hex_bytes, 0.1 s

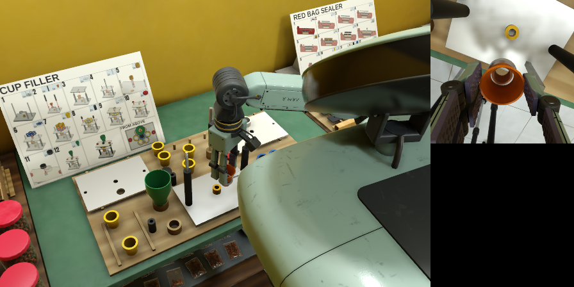R 38 709 687, 0 100 0, 62 0 79, 44. Base. Camera 864, 1 67 74, 100 -2 0

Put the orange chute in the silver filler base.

7FD7FF7F9800800800896800800800
